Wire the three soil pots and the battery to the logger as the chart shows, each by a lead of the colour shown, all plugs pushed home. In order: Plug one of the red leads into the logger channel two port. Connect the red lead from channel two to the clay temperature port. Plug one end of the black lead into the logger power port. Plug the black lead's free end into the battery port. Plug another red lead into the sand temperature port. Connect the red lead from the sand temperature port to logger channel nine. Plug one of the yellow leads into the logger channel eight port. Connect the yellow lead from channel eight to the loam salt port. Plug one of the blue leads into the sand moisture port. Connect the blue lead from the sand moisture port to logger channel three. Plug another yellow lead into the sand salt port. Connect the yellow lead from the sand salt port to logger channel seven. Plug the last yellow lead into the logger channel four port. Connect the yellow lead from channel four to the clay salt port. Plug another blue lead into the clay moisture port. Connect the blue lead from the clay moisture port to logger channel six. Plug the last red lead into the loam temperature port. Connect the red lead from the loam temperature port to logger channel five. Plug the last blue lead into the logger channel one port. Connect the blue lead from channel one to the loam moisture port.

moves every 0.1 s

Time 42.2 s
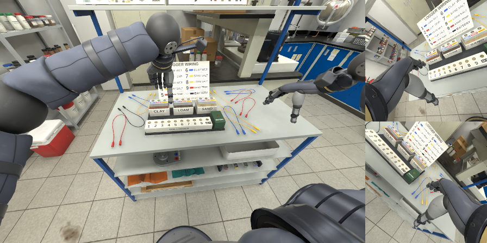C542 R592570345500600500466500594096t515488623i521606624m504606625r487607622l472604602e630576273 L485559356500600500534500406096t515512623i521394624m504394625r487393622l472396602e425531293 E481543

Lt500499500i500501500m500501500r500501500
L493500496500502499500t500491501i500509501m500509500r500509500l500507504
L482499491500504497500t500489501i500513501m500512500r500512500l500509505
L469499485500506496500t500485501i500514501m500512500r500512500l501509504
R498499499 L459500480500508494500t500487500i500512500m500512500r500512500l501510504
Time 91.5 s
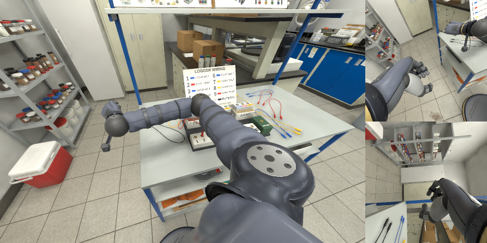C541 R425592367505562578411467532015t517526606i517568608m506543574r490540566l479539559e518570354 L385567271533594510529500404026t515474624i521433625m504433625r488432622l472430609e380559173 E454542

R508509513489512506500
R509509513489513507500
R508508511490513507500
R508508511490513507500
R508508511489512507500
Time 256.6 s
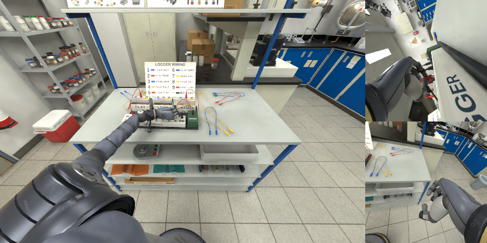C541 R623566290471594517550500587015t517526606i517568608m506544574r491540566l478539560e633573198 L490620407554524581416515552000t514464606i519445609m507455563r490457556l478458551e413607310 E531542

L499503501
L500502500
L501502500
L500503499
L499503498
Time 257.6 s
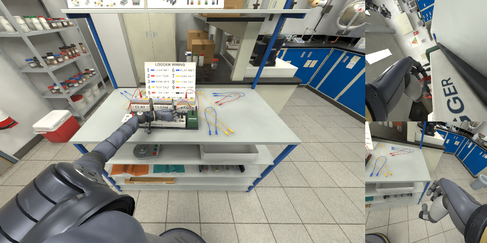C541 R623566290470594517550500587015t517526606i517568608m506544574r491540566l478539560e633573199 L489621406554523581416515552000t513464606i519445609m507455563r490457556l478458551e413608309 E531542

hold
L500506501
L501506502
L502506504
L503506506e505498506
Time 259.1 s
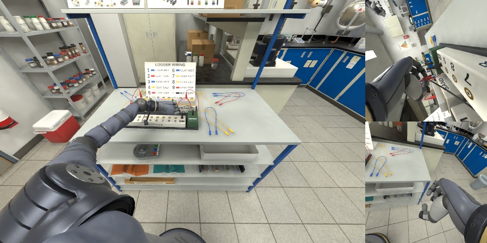C541 R623567290471594517550500587015t517526606i517568608m506544574r491540566l478539560e633573198 L490613407549542576415503553000t514464606i519445609m507455563r490457556l478458551e407593318 E531542

L500493499497500505500
L499496499498500503500
L499499499499500502500
L500499500
hold
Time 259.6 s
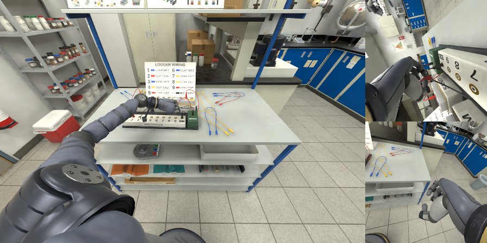C541 R623567290471594517550500587015t517526606i517568608m506544574r491540566l478539560e633573198 L490611407546548575415500552000t514464606i519445609m507455563r490457556l478458551e406589319 E531542

hold
hold
L500504499502500495500
L501509499505500490500e501516490
L501514499506499487500
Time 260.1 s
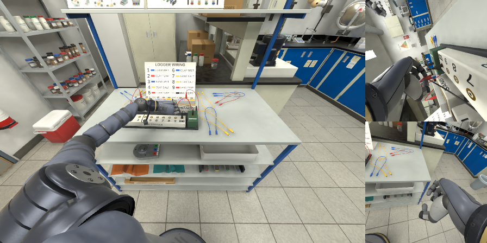C541 R623567290470594517550500587015t517526606i517568608m506544574r491540566l478539560e633573198 L490613407550539577415506553000t514464606i519445609m507455563r490457556l478458551e406593317 E531542

L500514500507499486500
L500513499506499488500
L500510499505499491500
L501506500503499495500
L500502500
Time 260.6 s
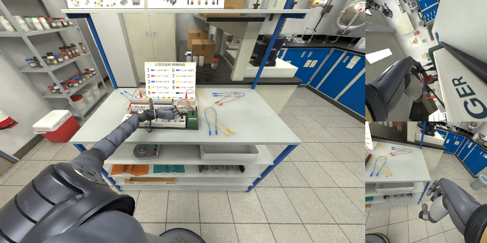C541 R623567290470594517550500587015t517526606i517568608m506544574r491540566l478539560e633573198 L491618407554524581416516552000t514464606i519445609m507455563r490457556l478458551e412606311 E531542

hold
hold
hold
L500503500500500499500
L500506501499500499500
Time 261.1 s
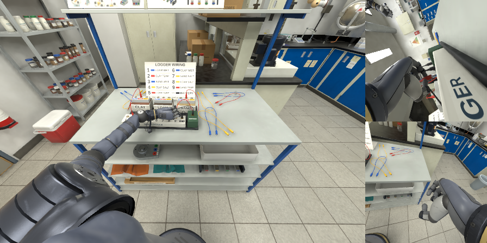C541 R623567290471594517550500587015t517526606i517568608m506544574r491540566l478539560e633573198 L490619407554523581416516552000t514464606i519445609m507455563r490457556l478458551e412607310 E531542

L500506501
L500505500
L500504499
L500503500
L500503500
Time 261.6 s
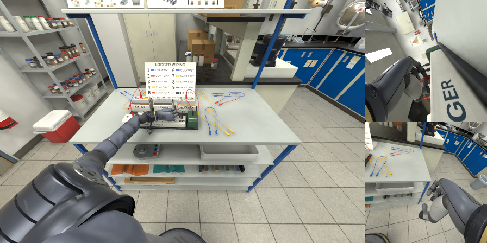C541 R623567290471594517550500587015t517526606i517568608m506544574r491540566l478539560e633573198 L491621407555524580416517552000t514464606i519445609m507455563r490457556l478458551e414608310 E531542

L500503500
L499504498
L498505496
L498506496
L498506497
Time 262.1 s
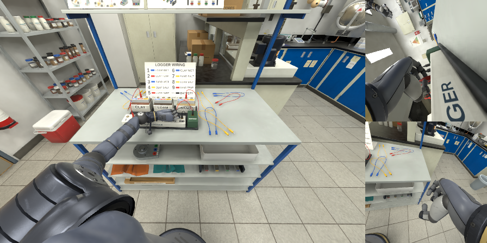C541 R623567290470594517550500587015t517526606i517568608m506544574r491540566l478539560e633573198 L490621406555523581416517552000t513464606i519445609m507455563r490457556l478458551e413608309 E531542

hold
hold
hold
L499507501
L501507503
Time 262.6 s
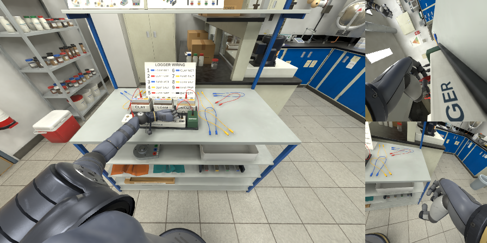C541 R623567290470594517550500587015t517526606i517568608m506544574r491540566l478539560e633573199 L490621406555523581416517552000t513464606i519445609m507455563r490457556l478458551e413608310 E531542

L502507505
L503507506
hold
L500505502
L500500501
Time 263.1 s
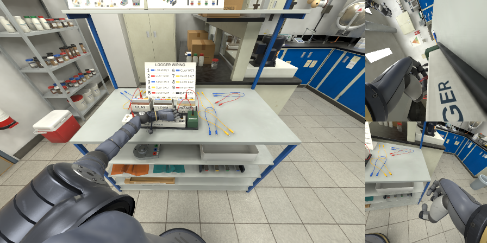C541 R623567290470594518550500587015t517526606i517568608m506544574r491540566l478539560e633573199 L491622408555524580416517552000t513464605i519445609m507455563r490457556l478458551e415608311 E531542

L499495501500500501500
L499489501499500504500
L499482500497500508500
L499481498495501512500
L499484498494501513500
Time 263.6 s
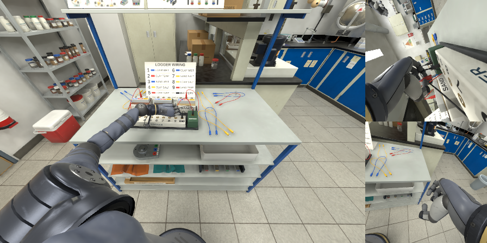C541 R623567290471594517550500587015t517526606i517568608m506544574r491540566l478539560e633573198 L491616407551534579415510551000t514464606i519445609m507455563r490457556l478458551e409600314 E531542

L499488499495501511500
L498491500496501509500
L498493500497500506500
L499495500498500504500
hold
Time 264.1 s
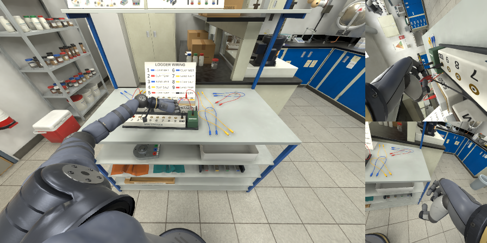C541 R623567290471594517550500587015t517526606i517568608m506544574r491540566l478539560e633573198 L490611407546547575414500552000t514464606i519445609m507455563r490457556l478458551e406590319 E531542

hold
hold
L501504500502500495500
L502509499504500491500
L502513499506499488500
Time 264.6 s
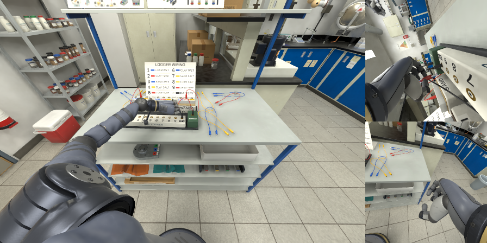C541 R623567290470594517550500587015t517526606i517568608m506544574r491540566l478539560e633573198 L491614407550540577415505552000t514464606i519445609m507455563r490457556l478458551e407594317 E531542

L501514501507499486500
L501513501506499488500
L501510500505499491500
L500505500503499495500
hold
